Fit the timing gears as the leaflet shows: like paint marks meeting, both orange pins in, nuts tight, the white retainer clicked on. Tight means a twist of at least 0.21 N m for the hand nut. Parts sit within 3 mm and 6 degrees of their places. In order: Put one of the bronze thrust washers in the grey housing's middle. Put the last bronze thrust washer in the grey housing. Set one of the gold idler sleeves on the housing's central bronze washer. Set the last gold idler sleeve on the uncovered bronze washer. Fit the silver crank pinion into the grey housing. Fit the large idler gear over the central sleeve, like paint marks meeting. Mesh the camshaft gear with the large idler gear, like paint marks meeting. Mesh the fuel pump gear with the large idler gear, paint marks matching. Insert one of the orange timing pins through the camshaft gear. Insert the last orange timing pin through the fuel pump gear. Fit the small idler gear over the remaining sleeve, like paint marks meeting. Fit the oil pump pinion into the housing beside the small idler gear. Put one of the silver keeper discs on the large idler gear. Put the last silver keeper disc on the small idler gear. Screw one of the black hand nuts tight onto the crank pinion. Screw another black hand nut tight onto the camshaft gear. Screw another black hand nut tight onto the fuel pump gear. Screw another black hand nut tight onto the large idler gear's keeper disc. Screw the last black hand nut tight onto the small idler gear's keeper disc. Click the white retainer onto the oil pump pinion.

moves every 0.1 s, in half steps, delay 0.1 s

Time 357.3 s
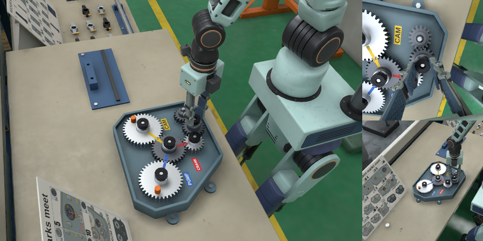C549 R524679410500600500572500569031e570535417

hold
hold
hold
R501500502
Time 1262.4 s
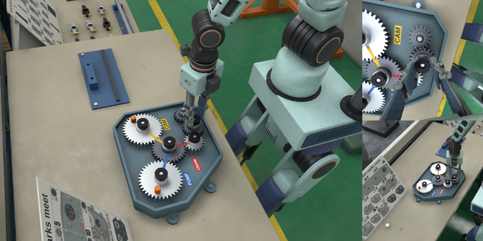C549 R524679410500600500572500570038e570535416

hold
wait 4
R500500500500500500478
hold
hold
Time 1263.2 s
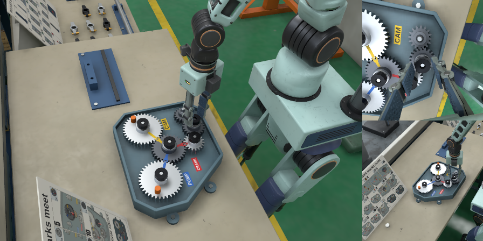C549 R524679410500600500572500570036e570535416

hold
hold
hold
hold
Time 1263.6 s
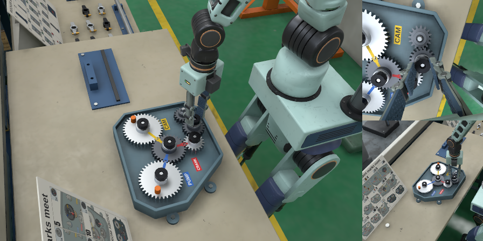C549 R524679410500600500572500570031e570535416

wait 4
R500500500500500500514
R500500500500500500509
hold
hold
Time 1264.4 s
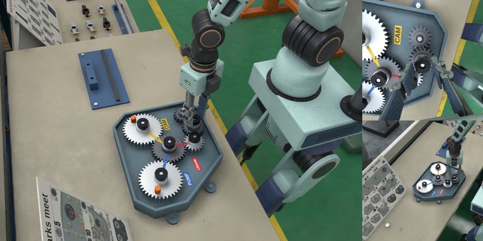C549 R524679410500600500572500570042e570535416

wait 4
R500500500500500500478
hold
hold
hold
